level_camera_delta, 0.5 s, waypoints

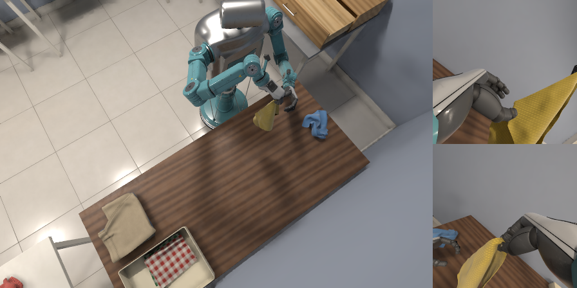R 275 953 500, 27 96 2, 69 -17 -71, 0, tips 14 43 124, 22 50 125, 6 49 126. L 364 1158 572, -72 -13 -68, -69 5 72, 36, tips 15 -21 124, 21 -73 126, 4 -72 125. Base. Camera 1487, 0 96 29, 100 0 0

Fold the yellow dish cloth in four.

R500500500500500500500t505532483i497477488m500488493 L500500500500500500499t500500500i500500500m500499500 B500500500
